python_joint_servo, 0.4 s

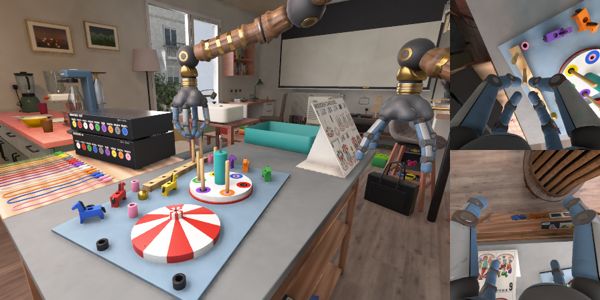R joints 50 -19 -74 118 -20 -111 -75, 408 11 130, 0 0 -100, 0 100 0, 195, tips 0 -110 179, 109 0 179, 0 109 179, -109 0 179. L joints 1 68 98 67 -73 -75 8, 657 653 147, -1 0 -100, -18 -98 0, 28, tips 0 24 179, 24 0 179, -1 -24 178, -24 0 179. Torso joints 548. Base. Camera -259 548 346, 96 -3 -28, -3 -100 0
right.servo_j([0.877, -0.338, -1.291, 2.062, -0.350, -1.941, -1.305])
right.gripper.move(0.195)
right.move_thumb(0.000, -0.110, 0.179)
right.move_index(0.109, 0.000, 0.179)
right.move_middle(0.000, 0.109, 0.179)
right.move_ring(-0.109, 0.000, 0.179)
left.servo_j([0.016, 1.190, 1.707, 1.164, -1.271, -1.306, 0.142])
left.gripper.move(0.028)
left.move_thumb(0.000, 0.024, 0.179)
left.move_index(0.024, 0.000, 0.179)
left.move_middle(-0.001, -0.024, 0.178)
left.move_ring(-0.024, 0.000, 0.179)
torso.move(0.548)
base.move(0.000, 0.000, 0.000)

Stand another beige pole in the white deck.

right.servo_j([0.879, -0.338, -1.294, 2.061, -0.350, -1.942, -1.304])
left.servo_j([0.018, 1.186, 1.712, 1.163, -1.259, -1.299, 0.137])
left.gripper.move(0.029)
left.move_thumb(0.000, 0.024, 0.178)
left.move_index(0.024, 0.000, 0.178)
